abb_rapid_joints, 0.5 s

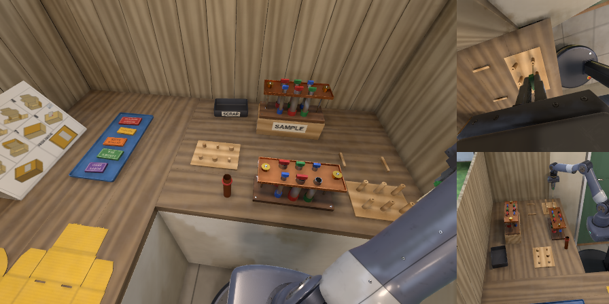R joints 47 45 55 0 80 -138, 444 -409 201, 0 0 -100, -100 -3 0, 9. Torso joints 518. Base. Camera 18 165 702, 66 11 -74, 17 -99 0
MoveAbsJ [46.7,44.8,55.1,-0.1,80.2,-138.3], vmax, fine, tool0;
g_MoveTo 9.0;
Set_torso [517.9];
Set_base [0.0,0.0,0.0];

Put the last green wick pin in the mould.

MoveAbsJ [46.7,44.0,52.7,-0.1,83.5,-138.3], vmax, fine, tool0;
g_MoveTo 7.0;
Set_base [0.0,0.2,0.0];
